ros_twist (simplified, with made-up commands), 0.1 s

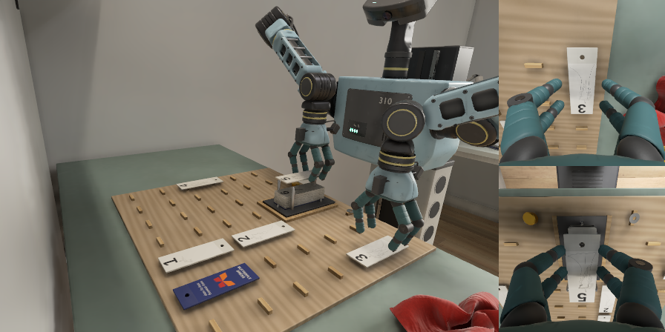R 297 -37 98, 1 0 -100, -2 100 0, 44, tips 19 -30 131, 19 30 131, -19 30 131, -19 -30 131. L 332 216 59, 0 0 -100, -1 100 0, 55, tips 19 35 131, 19 -36 131, -19 -35 131, -19 36 131. Base. Camera 837 515 357, -51 -80 -31, -85 53 3

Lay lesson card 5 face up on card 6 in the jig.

right_twist: {linear: {x: -0.001, y: -0.001, z: -0.031}, angular: {x: 0.00, y: 0.00, z: 0.00}}
right_gripper: {position: 0.029}
right_thumb: {thumb_x: 0.000, thumb_y: 0.000, thumb_z: 0.000}
right_index: {index_x: 0.000, index_y: 0.000, index_z: 0.000}
right_middle: {middle_x: 0.000, middle_y: 0.000, middle_z: 0.000}
right_ring: {ring_x: 0.000, ring_y: 0.000, ring_z: 0.000}
left_twist: {linear: {x: 0.000, y: 0.000, z: 0.000}, angular: {x: 0.00, y: 0.00, z: 0.00}}
left_gripper: {position: 0.055}
left_thumb: {thumb_x: 0.000, thumb_y: 0.000, thumb_z: 0.000}
left_index: {index_x: 0.000, index_y: 0.000, index_z: 0.000}
left_middle: {middle_x: 0.000, middle_y: 0.000, middle_z: 0.000}
left_ring: {ring_x: 0.000, ring_y: 0.000, ring_z: 0.000}
cmd_vel: {linear: {x: 0.000, y: 0.000}, angular: {z: 0.00}}
